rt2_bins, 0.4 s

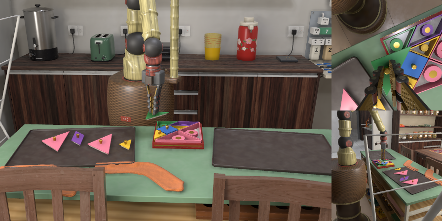R 376 237 121, 1 -1 -100, 6 100 -1, 11. Base. Camera 1719 811 675, -87 -33 -36, -36 93 0

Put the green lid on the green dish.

0 101 148 107 127 128 131 255 128 128 128
